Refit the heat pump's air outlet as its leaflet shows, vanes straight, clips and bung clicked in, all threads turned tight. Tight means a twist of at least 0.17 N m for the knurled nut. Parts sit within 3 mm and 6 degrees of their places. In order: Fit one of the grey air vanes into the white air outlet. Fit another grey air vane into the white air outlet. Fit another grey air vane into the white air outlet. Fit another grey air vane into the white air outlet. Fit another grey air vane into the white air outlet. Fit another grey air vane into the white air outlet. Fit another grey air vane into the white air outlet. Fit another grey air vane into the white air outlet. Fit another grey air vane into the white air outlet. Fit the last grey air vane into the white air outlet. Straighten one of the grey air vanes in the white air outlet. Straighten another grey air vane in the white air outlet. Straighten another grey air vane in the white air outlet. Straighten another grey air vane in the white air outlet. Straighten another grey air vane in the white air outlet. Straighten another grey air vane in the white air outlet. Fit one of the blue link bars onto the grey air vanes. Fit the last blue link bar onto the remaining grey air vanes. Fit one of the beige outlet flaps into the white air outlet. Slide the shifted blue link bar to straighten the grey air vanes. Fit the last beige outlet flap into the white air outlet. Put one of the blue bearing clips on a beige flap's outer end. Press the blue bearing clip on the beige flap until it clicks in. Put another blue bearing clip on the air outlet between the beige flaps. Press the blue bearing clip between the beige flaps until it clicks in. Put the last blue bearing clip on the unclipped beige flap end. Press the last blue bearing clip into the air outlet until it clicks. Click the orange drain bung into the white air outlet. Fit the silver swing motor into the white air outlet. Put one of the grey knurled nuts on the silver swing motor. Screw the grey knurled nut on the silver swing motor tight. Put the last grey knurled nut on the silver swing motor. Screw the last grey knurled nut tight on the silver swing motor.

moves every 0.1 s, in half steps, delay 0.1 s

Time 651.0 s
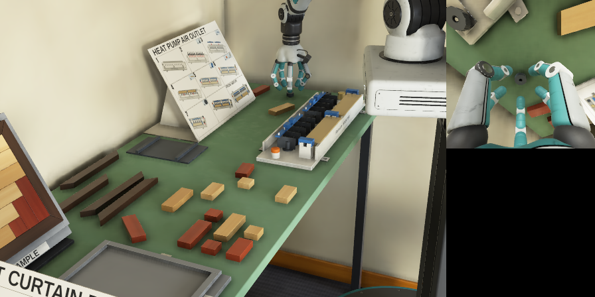C524 R555666754500600500410500544054t500466647i533489647m521529647r480528647l467489647e582540678

R501524497t500510500i490503500m493491500r507491500l510503500
R503522496t500506500i494502500m497496500r504495500l505501500
R501514497t500505500i495502500m496496500r503495500l505501500
Rt500502499i496501499m498497499r502497499l503501499
Rt500507497i491503495m494492496r506492495l509503496
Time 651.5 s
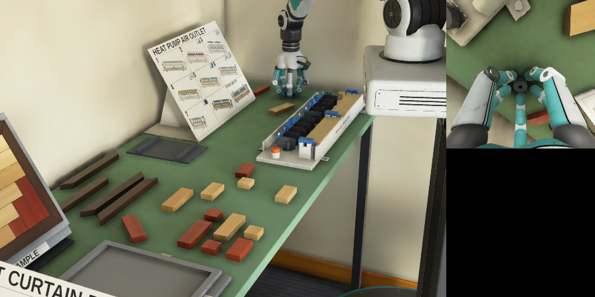C524 R555671754500600500410500544033t500476647i523492647m515521647r486519647l476492647e582544679

Rt500501500i499500500m499498500r501499500l502501500
R502498499t500502499i496501499m498497499r502497499l503501499
Rt500504498i493502497m496495497r504494497l506502497
Rt500510495i485505492m491488493r509487492l513504493
Rt500510495i486505492m492489493r509487492l513504493
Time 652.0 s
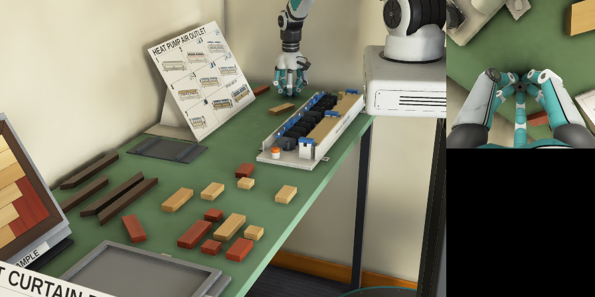C524 R555671754500600500410500544021t500480645i517494645m510514644r489515645l482494644e582544679

hold
Rm495492495
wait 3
R503488496
R509476495498504501500
R529452486498514501500
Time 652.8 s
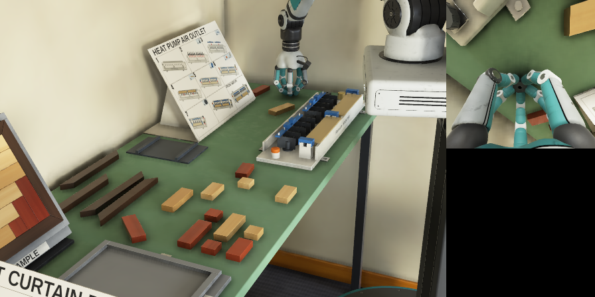C524 R555669754500600500410500544019t500481644i516494644m509513643r490514645l483494644e582542679

R554432474497528502500
R586422461495546503500
R614432450491560500500
R627458445488568500500
R630482441488570500500
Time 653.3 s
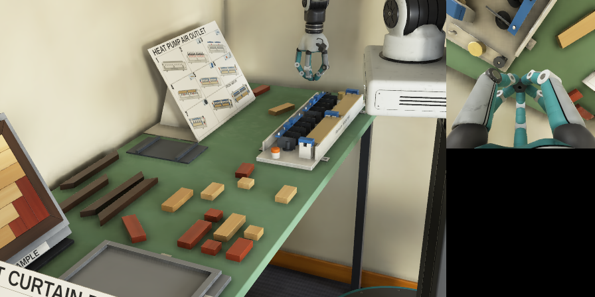C524 R576653745498600496433502575019t500481644i516494644m509513643r490514645l483494644e592525673

R630498441488568500500
R623506445487564498500
R596526455489552497500
R565542468494536497500
R534542483496518497500
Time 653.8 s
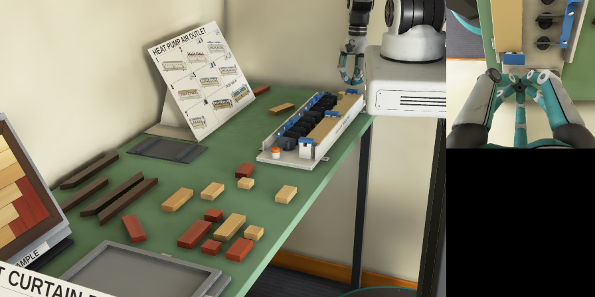C524 R606656731494599488484510598019t500481644i516494644m509513643r490514645l483494644e609518670

R512528493497506499500
R501512497
hold
Rt500509496r507487492
hold
